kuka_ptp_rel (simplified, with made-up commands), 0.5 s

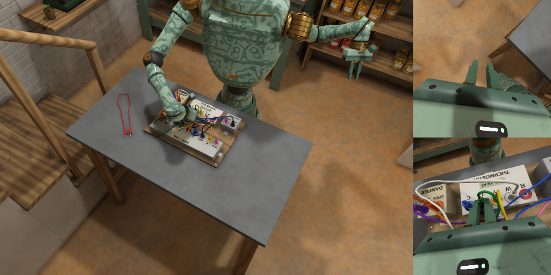R joints 60 24 -73 75 148 -134 -69, 360 -121 56, -71 14 -70, 18 98 1, 11. L joints -45 9 103 138 131 -126 26, 59 533 240, 48 18 -86, 34 -94 0, 20. Torso joints 364. Base. Camera 1250 275 1195, -54 -20 -81, -35 94 0

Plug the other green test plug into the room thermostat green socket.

R: PTP_REL {A1 1.59, A2 -0.25, A3 -0.72, A4 -1.10, A5 1.89, A6 -1.02, A7 0.41}
R: GRIP(25.8)
L: PTP_REL {A1 -0.01, A2 0.03, A3 -0.03, A4 0.05, A5 -0.03, A6 0.01, A7 0.07}
